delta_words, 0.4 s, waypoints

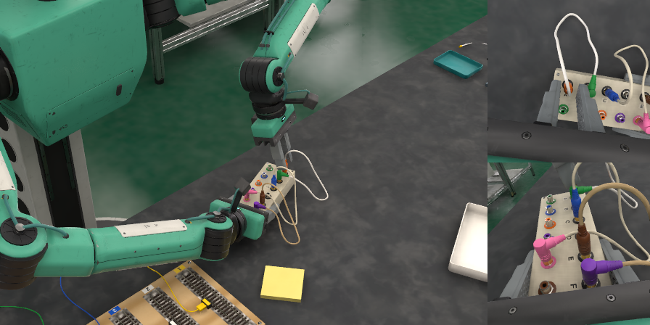R 27 1083 1182, 42 36 83, 89 0 -45, 70. L 85 1029 1261, 24 96 -12, -45 0 -89, 19. Camera 1103, 0 63 77, 100 0 0

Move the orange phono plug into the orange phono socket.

R left 1 down 4 tipaway 1 close 10 L right 3 down 12 near 1 tipaway 0 close 19
